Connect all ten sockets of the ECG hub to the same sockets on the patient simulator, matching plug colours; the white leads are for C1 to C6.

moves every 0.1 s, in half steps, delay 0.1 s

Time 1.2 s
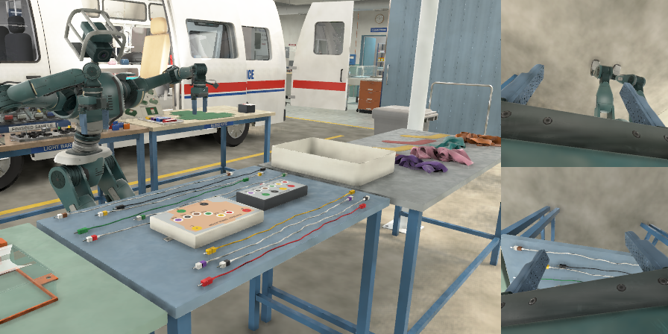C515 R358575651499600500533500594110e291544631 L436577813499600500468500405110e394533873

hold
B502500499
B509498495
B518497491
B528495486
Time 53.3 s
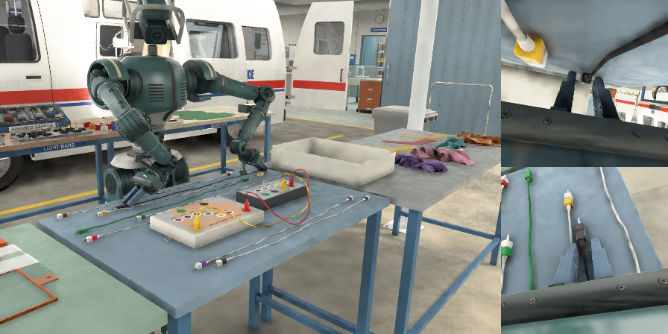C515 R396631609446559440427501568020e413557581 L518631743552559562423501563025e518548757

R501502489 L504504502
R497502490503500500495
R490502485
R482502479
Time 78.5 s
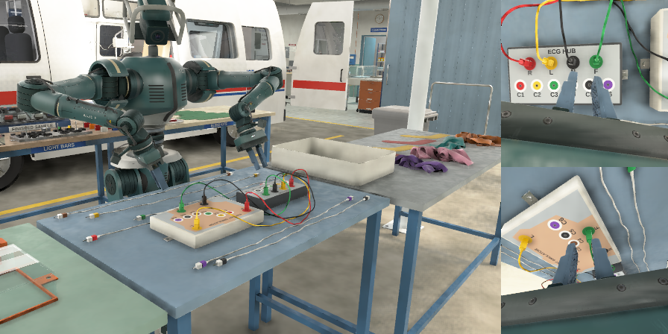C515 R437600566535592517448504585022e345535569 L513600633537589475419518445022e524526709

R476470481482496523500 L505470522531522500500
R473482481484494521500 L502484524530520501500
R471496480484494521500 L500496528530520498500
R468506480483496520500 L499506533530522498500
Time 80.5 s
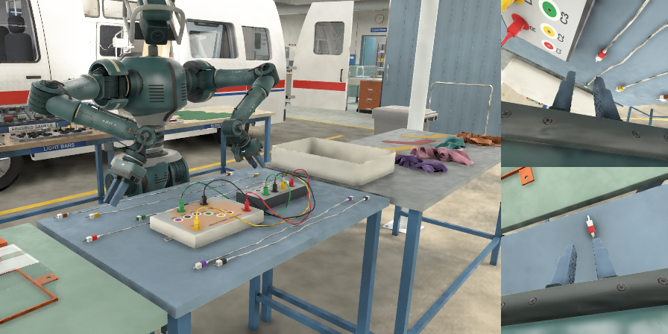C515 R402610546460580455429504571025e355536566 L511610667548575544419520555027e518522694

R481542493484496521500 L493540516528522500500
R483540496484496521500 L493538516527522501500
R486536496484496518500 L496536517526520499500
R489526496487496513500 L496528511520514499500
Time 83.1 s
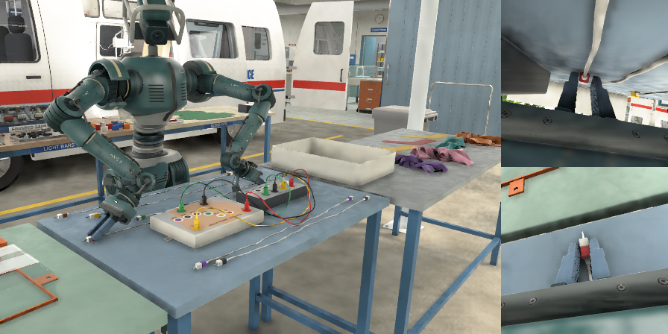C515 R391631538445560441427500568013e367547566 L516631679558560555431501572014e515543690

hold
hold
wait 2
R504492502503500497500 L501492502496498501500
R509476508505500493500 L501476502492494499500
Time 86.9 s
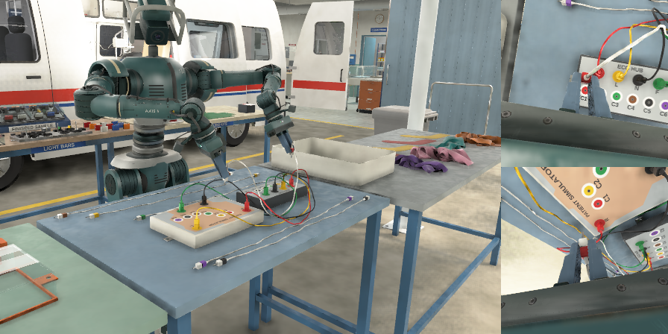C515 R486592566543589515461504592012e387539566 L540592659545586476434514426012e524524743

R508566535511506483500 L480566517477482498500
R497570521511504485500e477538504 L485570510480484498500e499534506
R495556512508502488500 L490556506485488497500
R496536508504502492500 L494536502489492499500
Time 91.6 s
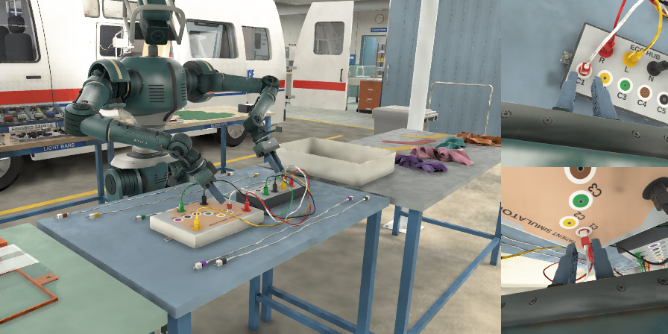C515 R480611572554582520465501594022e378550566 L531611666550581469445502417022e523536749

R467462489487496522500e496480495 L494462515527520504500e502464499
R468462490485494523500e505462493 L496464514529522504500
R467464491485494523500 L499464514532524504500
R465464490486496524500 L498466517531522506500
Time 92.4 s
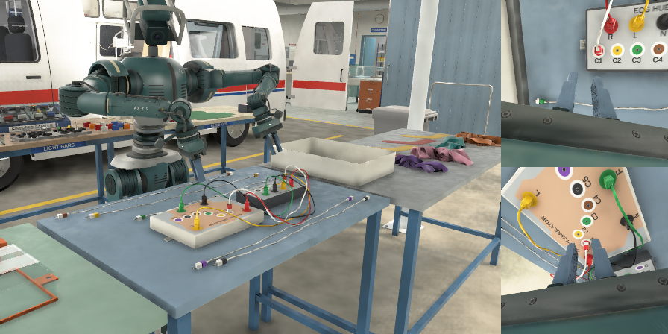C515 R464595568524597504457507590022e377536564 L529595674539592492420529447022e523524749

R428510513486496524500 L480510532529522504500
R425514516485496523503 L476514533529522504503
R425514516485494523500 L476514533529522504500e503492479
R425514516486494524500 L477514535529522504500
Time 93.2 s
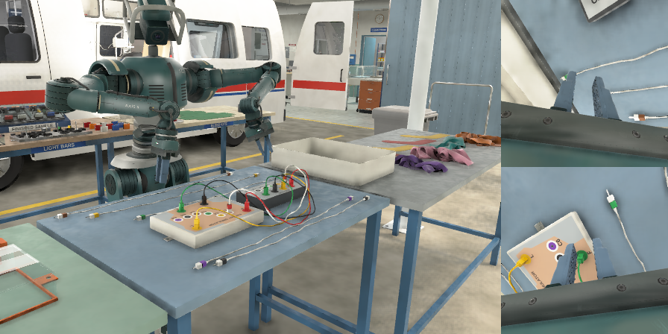C515 R432600575489598483447508584025e367534564 L519600688536591522408538494025e524521741

R425512516485496523500e484496500 L479514534529522504500
R426510515486496524500 L480512532529522504500
R428514516486494524500 L480512532529522504500
R429518518486494524500 L480516529529522504500
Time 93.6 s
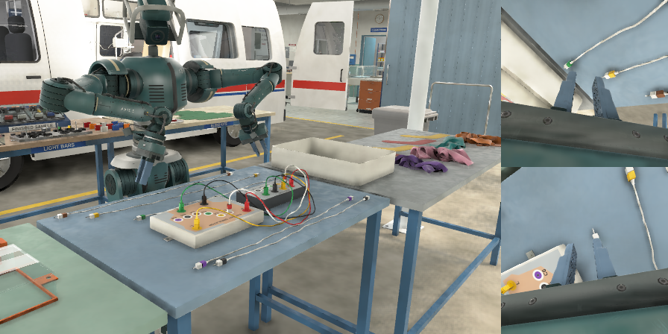C515 R416602579473592472442508581025e364534564 L515603696538586535408534519025e525522736

R434522518485496523500 L479524528529522504500
R442530518485496523500 L482530525531524503500
R449538517486494524500 L482536523531524503500e500526438
R453542519486494524500 L481540521529522504500e500526440
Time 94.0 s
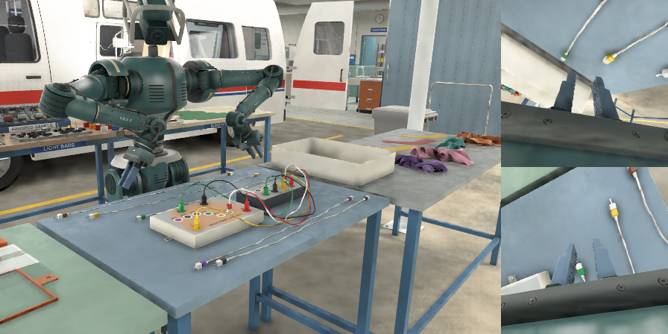C515 R401607583459582461438506578025e365538565 L510608702544577546413524542025e526525727

R451542520485496523500 L483542520529522504500
R454540520487496522500 L484542518528522503500
R459538519488494520500 L483538517527522504500
R464532517489496517500e533532509 L486532514522518505500
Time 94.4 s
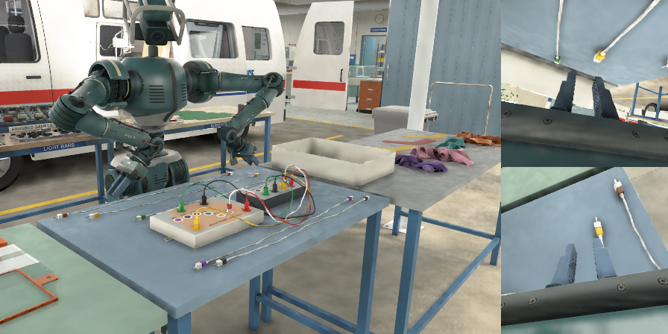C515 R390617587447569451434502575025e372547565 L507617707551567555421510561025e525533713

R473522512492498512500e528520508 L491522511515512503500
R487514506495498507500e515510503 L495514507508506501500
R494506502 L497506503
hold
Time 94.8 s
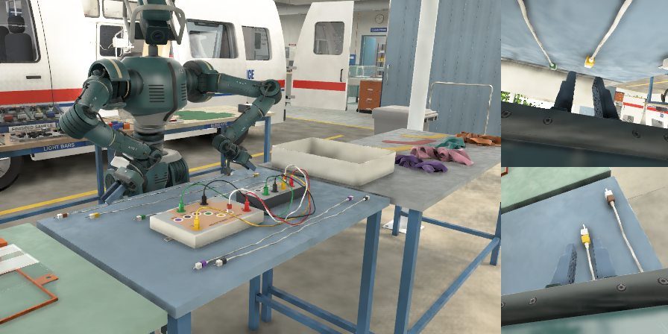C515 R384622590442560446432501573025e378552567 L504622709555560557428501569025e523540707

L500500500500500500500
L500500500
R497504497 L503502503
R491508489501502502500 L507508512
R482516481 L512516521
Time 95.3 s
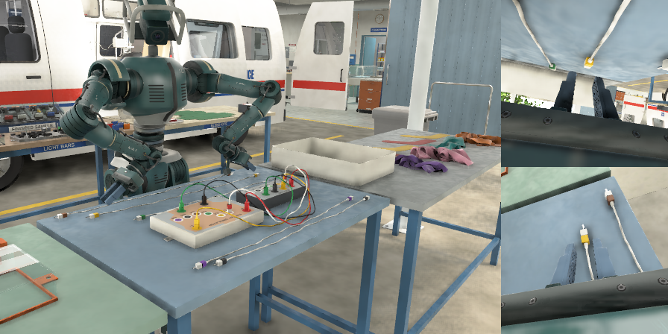C515 R384622590442560446432501573025e378552567 L504622710555560558428500569025e523540707

R478522474 L517522527
R479526475 L519524526
R482528481 L516528523501500502500e503522531
R487528487 L511526517e501530536
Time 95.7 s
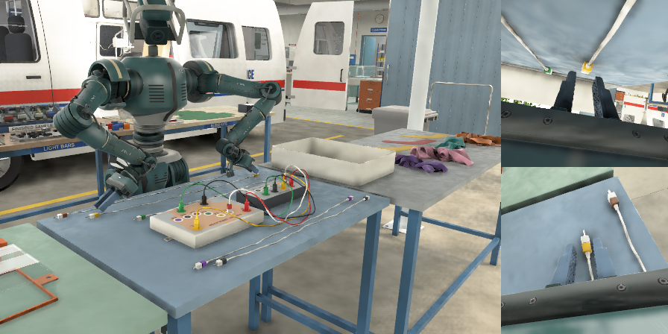C515 R380627585441560446433500574025e373552567 L508627715555560558428500569025e524541711

R491522492 L509520511e500524528
R493512495 L504512505e500514516
R497504497 L501506502
R497504497500502500475 L501506502500500500475
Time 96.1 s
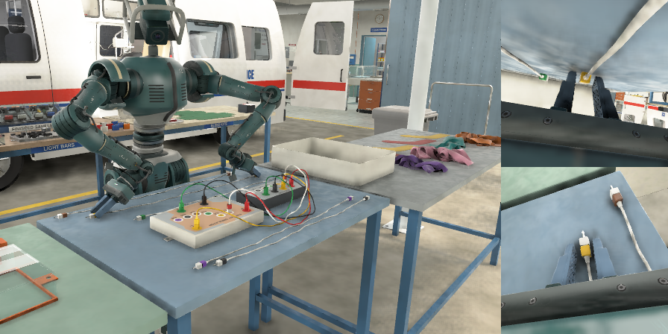C515 R378631583441560446433500574025e372553567 L510631717555560558428500569025e524546716

hold
hold
hold
hold
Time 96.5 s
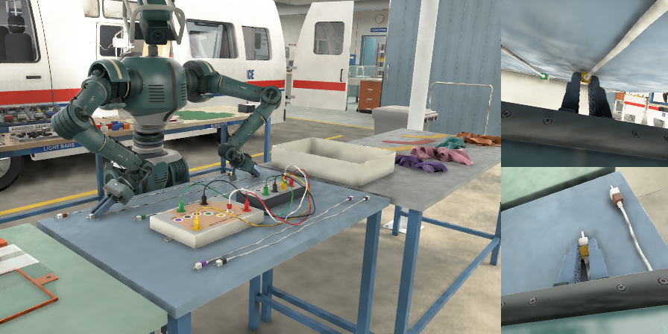C515 R378631583440560447433500574012e372553567 L510631717556560558428501569012e524546716

hold
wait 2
R500492503503500497500 L497492503496496501500
R504474505505502493500 L496474501491492502500
R511448507508504488500 L498448494484488500500
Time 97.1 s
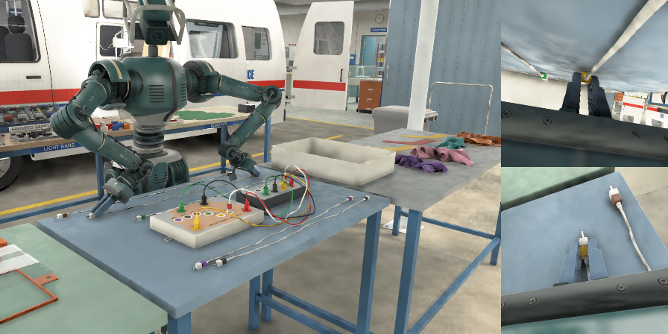C515 R378630583441562447433500574012e371552567 L510629717554561558426502568012e524546717

R518430506510504484500 L498430488479484497500
R532422494510504481500 L510424478476480496500
R545424478512506480500 L526426468473480496500
R554428465512506480500e463444502 L536430459473480496500
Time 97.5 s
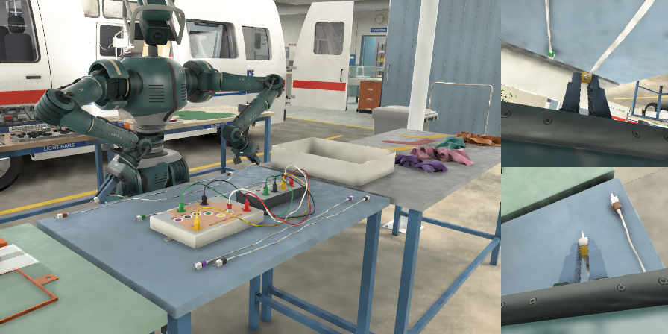C515 R383614583449573454436503577012e362542565 L511614713548570553419513557012e526535728

R561432457512504480500 L544432456473478496500
R565434453513504478500 L547432453473478496500
R565432453513506478500 L548432452473478496500e490460532
R565432453513506478500 L548432452473478496500e491464526
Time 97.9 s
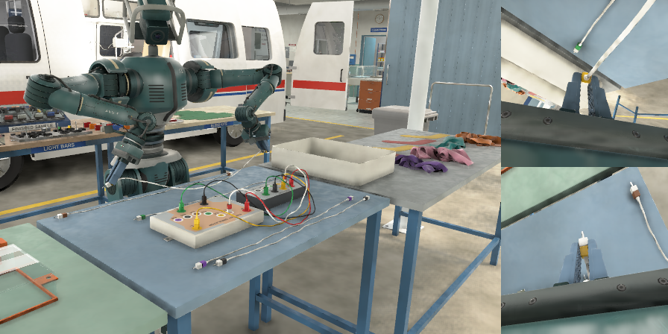C515 R397599573460584464440505579012e353531566 L521599703542579545411525538012e525524739

R565432453512504480500 L548434452473480496500e491472521
R568436454512504480500 L547438450473480496500e493476514
R571442454512506477500 L550442448472478495500
R577458451512506477500 L556458440472478495500
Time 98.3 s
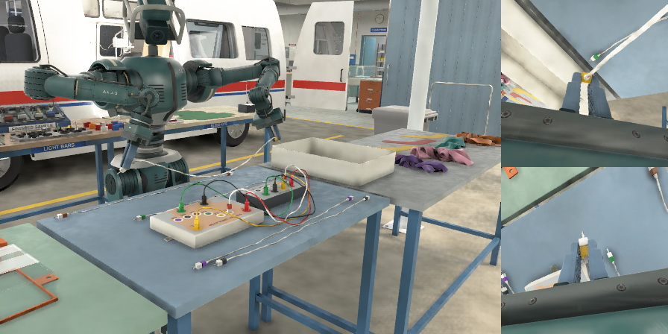C515 R412584563473593474444507582012e353526567 L531585692537586534407533517012e523517744

R584474448512504477500 L561474433472480495500
R590490446512504477500 L565488428472480495500
R593496443512506477500e556494492 L568496425472478495500e505496459
R594500444512506477500e563494494 L569500424471478496500
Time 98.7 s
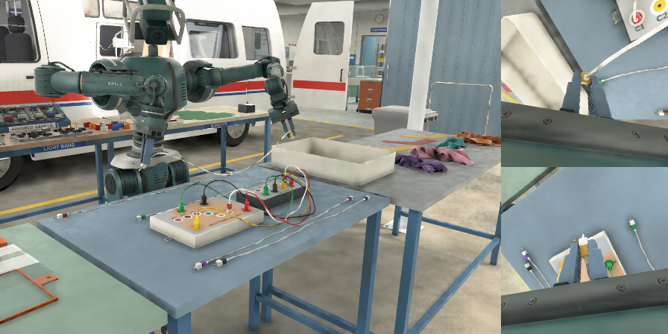C515 R430579551488598484448508585012e361524565 L545579677535591522407537494012e524516740

R594498444512506477500 L568498422471478496500
R594500444512506477500 L568500422471478496500
R594500447512504477500 L565500425472480495500
R590504461512504477500 L551504434471480493500
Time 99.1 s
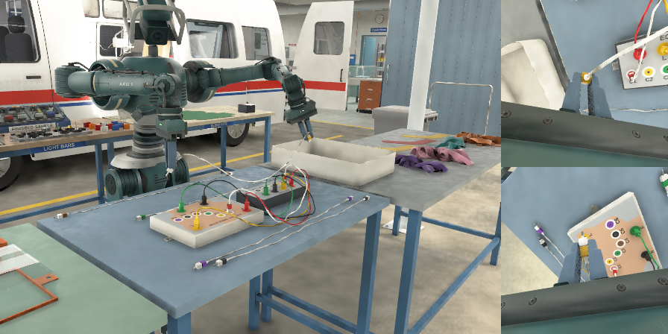C515 R451579538505600494454507588012e375524564 L560579660535593508411535470012e525516729

R584510482512506477500 L528508446471478493500
R569518518512506477500e529516504 L484518469469478494500
R556528552512506477500e502518499 L447526490471478496500e501506536
R549534577512506477500e486522496 L421532506471478496500
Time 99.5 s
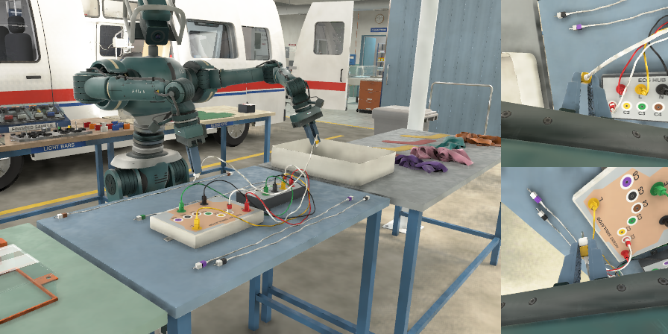C515 R468581537522597503458506591012e388527565 L561581650538592493420529448012e525520725

R545536588512506477500 L408534512471478496500
R543538589513506478500 L405540514471478496500
R539540584515504477500 L409542513471478496500
R528550571513504478500 L427552512473478496500
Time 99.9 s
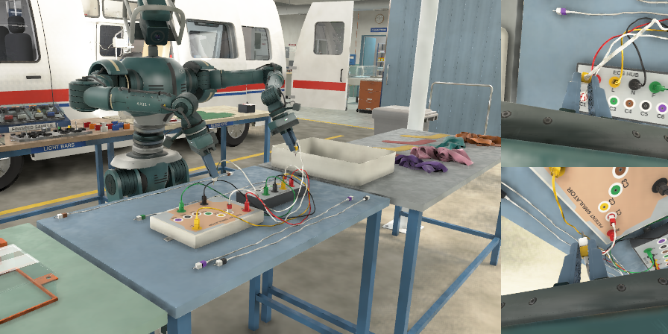C515 R478589556539592511464504593012e384533565 L542589653544588480431518430012e525523736

R515560550513506478500 L447560511475480498500
R504568533513504481500 L464568507475482498500e502538506
R497570521510504484500e477538504 L478570505477484498500
R495556512507504486500e480530504 L488556505483488498500
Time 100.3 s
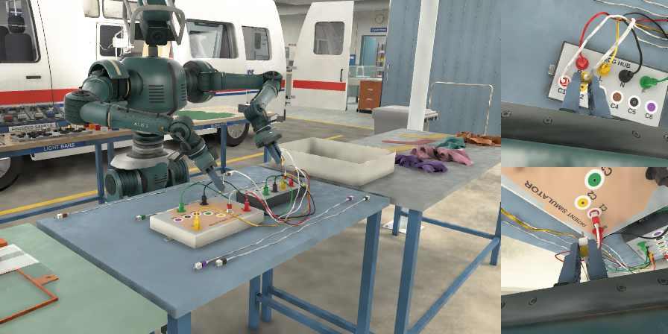C515 R481602567552583518467501594012e380542565 L531603655549582470442505419012e525531738

R495536507505502491500e487520503 L494538505489492499500
R497518503 L497518503
hold
hold
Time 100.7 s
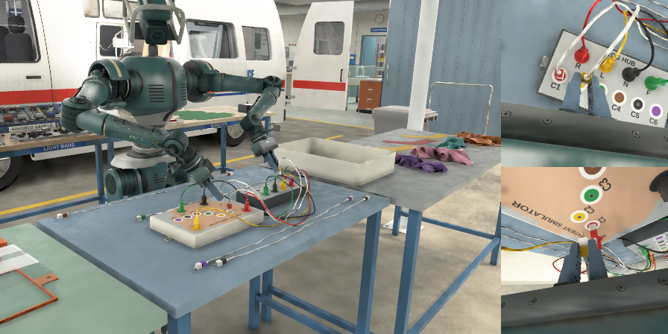C515 R480609568557580519469500595012e377547566 L529610655551580467446500416012e525536738

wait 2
R500506500 L500506500
R500512500 L498514501
R500520500 L500520503
R500524500 L500524503
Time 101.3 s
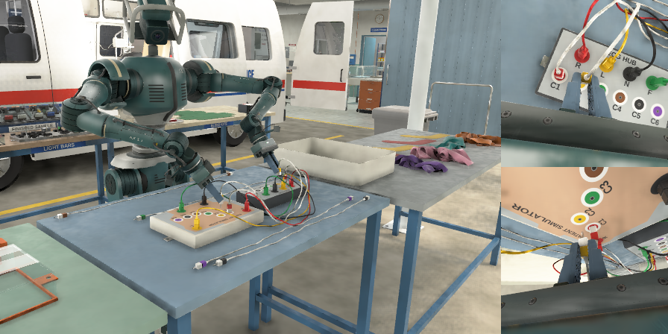C515 R480610568557580519469500595012e377547566 L529611655551580468446500416012e525537738

R500526500 L498526501
R500524500 L497522500
R500518500 L498518501
R500512500 L500512500
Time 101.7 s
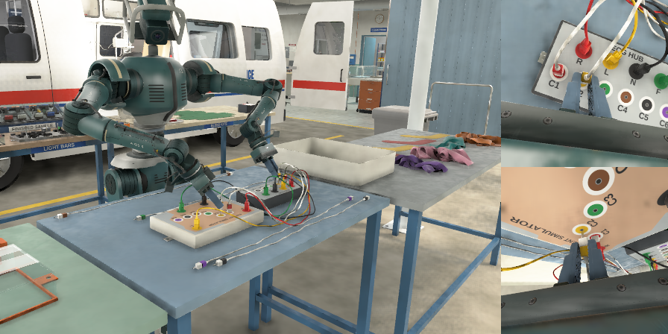C515 R480616568557580519469500595012e378550566 L529616656551580468447500416012e525540737

L500508500
hold
hold
R500518500 L500516500
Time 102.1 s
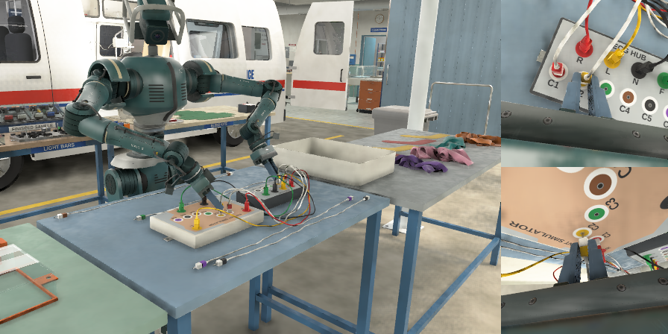C515 R481617568558579519469500595012e378551567 L529617656551580467447500416012e525541737

R500532500 L500528500
R500536500 L500532500
R500538500 L500538500
R500538500
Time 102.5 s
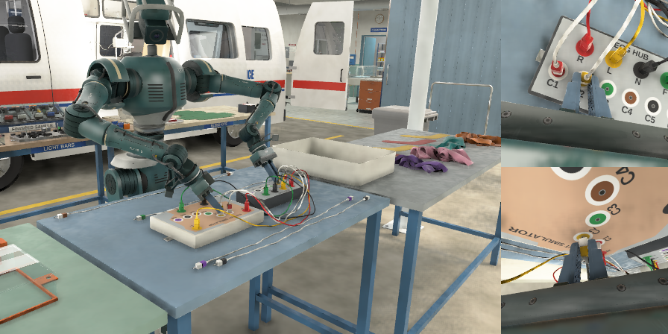C515 R480619568559578519469501595012e379552567 L529619656553578467447500415012e525542736

R500528500 L497528500504500505500
R500516500 L497516500
R500504500 L497504500
R500500500 L497500500
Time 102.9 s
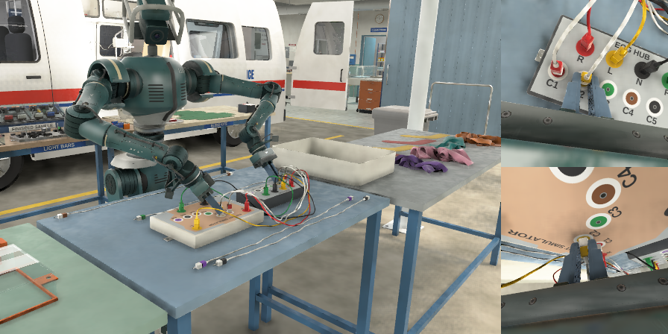C515 R481620568558579519469500595012e379553567 L530620656553578467447500415012e525543736

hold
hold
R498500501500500500510 L497500500501500502510
hold
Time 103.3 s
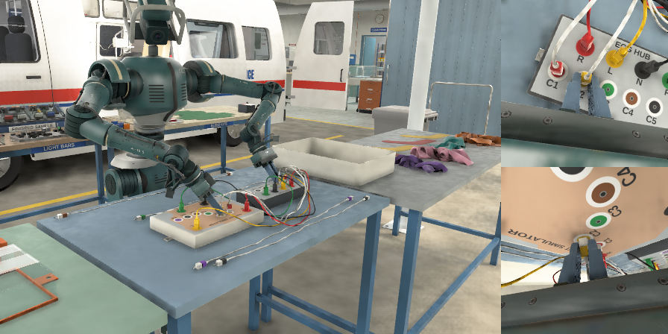C515 R481620568557580519469500595013e379553567 L530620656552579468447500415012e525543736

R500500500
hold
R497494500 L497496503
R490486498 L492486506
